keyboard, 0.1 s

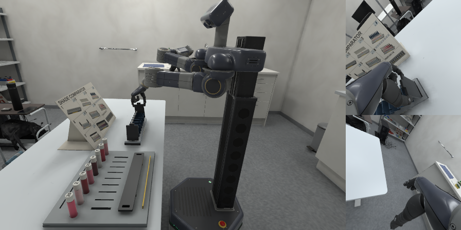R 30 285 1627, 0 100 0, -78 0 63, 96, tips 15 -12 123, 21 106 124, 4 106 125, -13 107 122, -28 104 102. L -218 421 1178, 10 99 -4, 99 -10 2, 39, tips 15 -10 125, 15 -83 126, 6 -45 63, -10 -42 56, -22 -42 51. Base. Camera 550, 1 38 92, 100 -4 0

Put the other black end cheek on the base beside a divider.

L> f1 x15
